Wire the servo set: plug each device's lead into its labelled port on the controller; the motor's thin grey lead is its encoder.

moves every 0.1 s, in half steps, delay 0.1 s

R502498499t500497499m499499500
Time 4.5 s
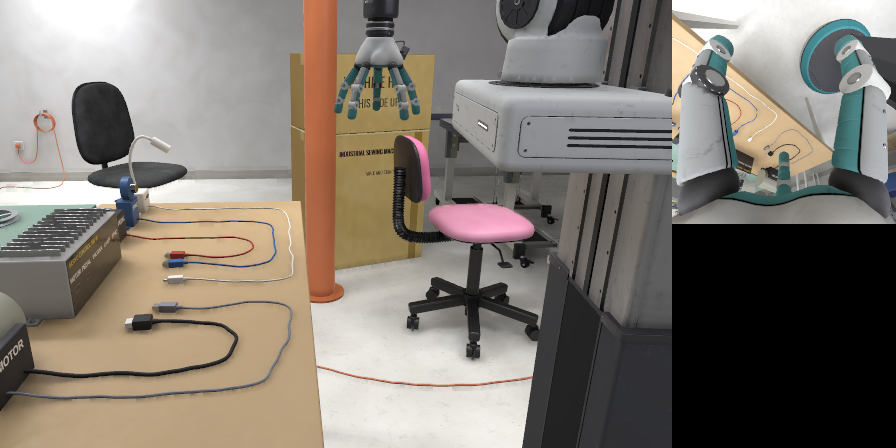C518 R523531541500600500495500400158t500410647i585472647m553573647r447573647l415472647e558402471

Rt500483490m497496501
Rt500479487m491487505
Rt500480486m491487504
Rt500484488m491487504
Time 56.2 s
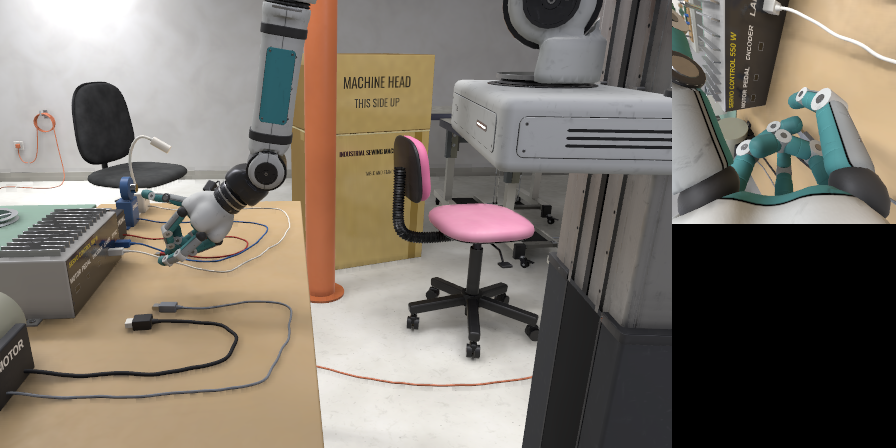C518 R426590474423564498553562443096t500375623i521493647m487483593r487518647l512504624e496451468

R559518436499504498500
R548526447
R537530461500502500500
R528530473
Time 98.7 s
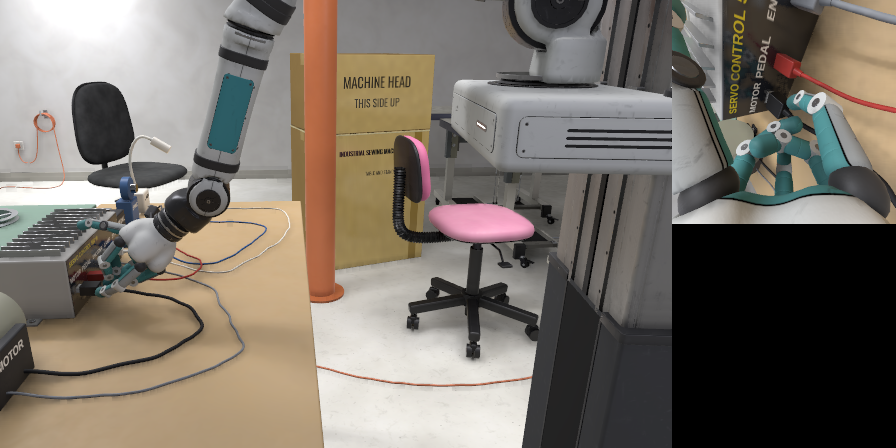C518 R400598461424565493558562446088t500381627i517494648m487483593r491513648l512504624e489465458

Rr502497499
Ri497501499r503496498
Ri496501497r503495498
Ri498500499r501498499
R497496499i499501499r501499499
R492494498499500503500
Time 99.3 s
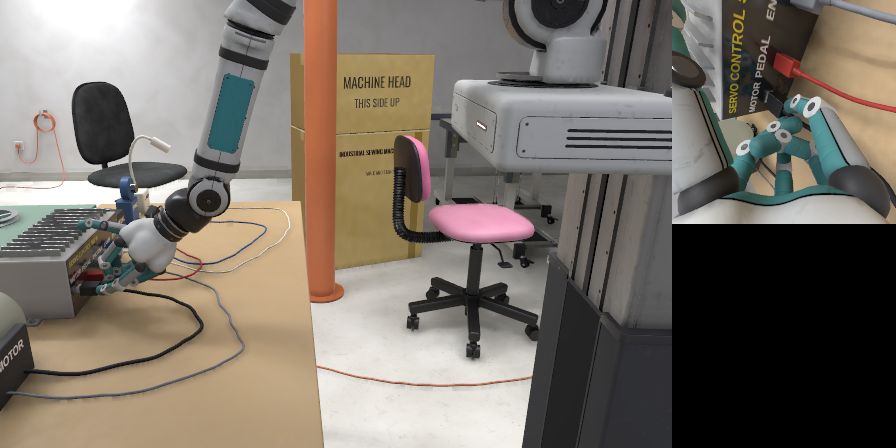C518 R400598461424565493558562446086t500381627i514495648m487483593r492511648l512504624e489465458

R487490498i499500500
R485488498i497499499r499497499
R480486498
R476486498
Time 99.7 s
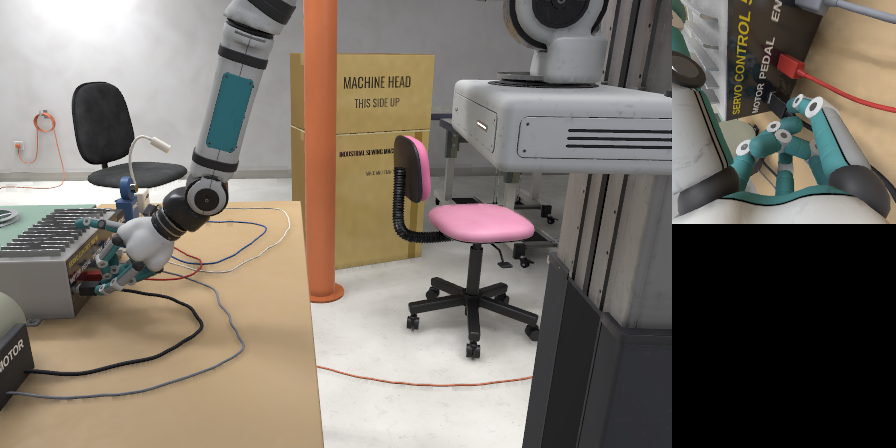C518 R399597461424565493558562446087t500381627i516498648m487483593r494514648l512504624e489464457

R473488498
R473490498
R478492499
hold
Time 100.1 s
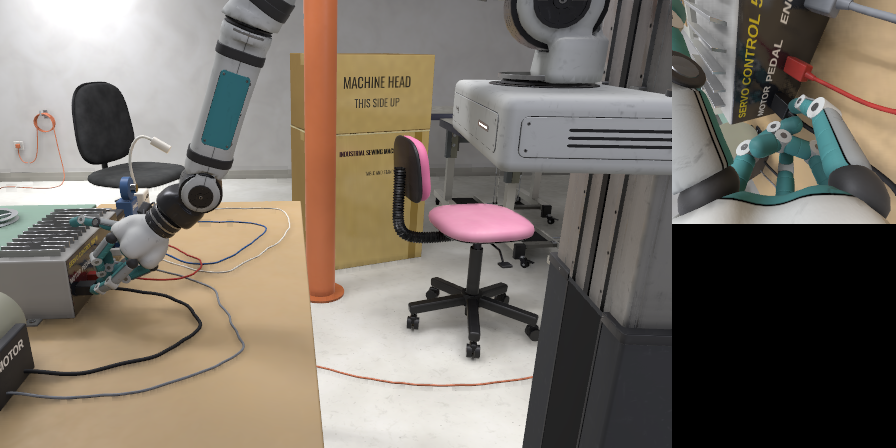C518 R397596461425565493558561446089t500381627i518500648m487483593r495517648l512504624e489465457

Ri496497499r498496499
hold
hold
R493498500
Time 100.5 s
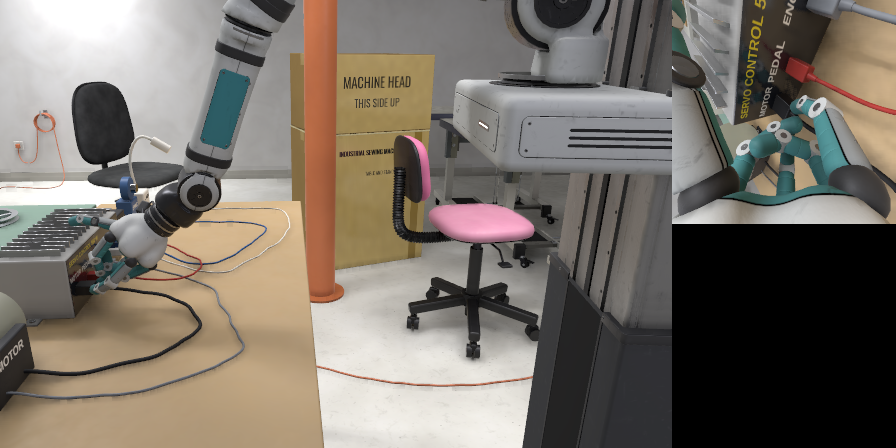C518 R397596461425565493558561446090t500381627i519502648m487483593r495518648l512504624e489464457

R505504501
R517508501499500503500
R524510502i497498500r499497500
R520506502i498499500r500498500
